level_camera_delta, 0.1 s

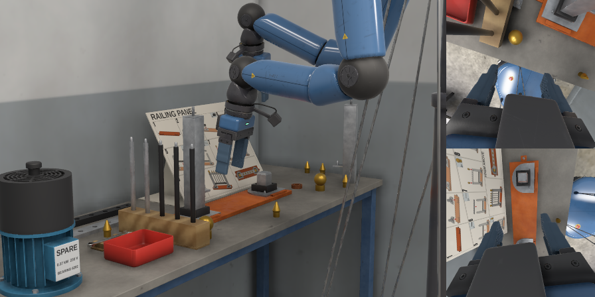R 83 165 1875, 3 96 26, 88 10 -46, 66. L 14 301 1535, -16 98 9, 46 0 89, 73. Base. Camera 483, 0 17 99, 100 1 0

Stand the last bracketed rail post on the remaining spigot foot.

R540501537500499500500 L500500500500500500500 B500500500
